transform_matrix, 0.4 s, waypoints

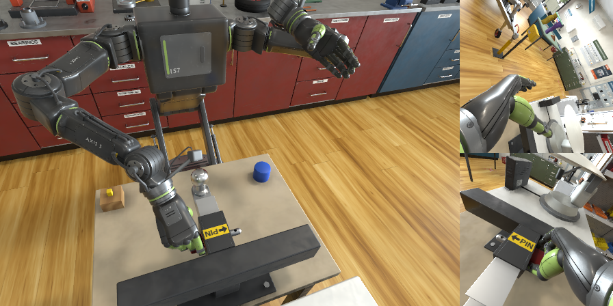R 643 -109 857, 6 30 -95, 99 6 9, 19, tips 15 25 124, 14 73 125, 6 45 63, -10 43 56, -22 42 51. L 472 260 1190, 92 -37 -10, -32 -89 33, 96, tips 15 12 123, 21 -106 124, 4 -106 125, -13 -107 122, -28 -104 102. Base. Camera 922 -157 1427, -66 27 -70, 33 94 5
right matrix: -0.084 0.994 0.064 0.643 0.953 0.061 0.298 -0.109 0.292 0.086 -0.952 0.857; gripper: 0.019; thumb: 0.015 0.025 0.124; index: 0.014 0.073 0.125; middle: 0.006 0.045 0.063; ring: -0.010 0.043 0.056; little: -0.022 0.042 0.051
left matrix: 0.215 -0.324 0.921 0.472 0.272 -0.886 -0.375 0.260 0.938 0.332 -0.102 1.190; gripper: 0.096; thumb: 0.015 0.012 0.123; index: 0.021 -0.106 0.124; middle: 0.004 -0.106 0.125; ring: -0.013 -0.107 0.122; little: -0.028 -0.104 0.102
base: 0.000 0.000 0.000

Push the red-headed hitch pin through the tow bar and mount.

right matrix: -0.112 0.984 0.142 0.641 0.953 0.065 0.297 -0.107 0.283 0.169 -0.944 0.857; gripper: 0.004; thumb: 0.017 0.047 0.116; index: 0.019 0.047 0.116; little: -0.021 0.042 0.051
left matrix: 0.215 -0.324 0.921 0.472 0.272 -0.886 -0.375 0.260 0.938 0.331 -0.102 1.190
base: 0.000 0.000 0.001
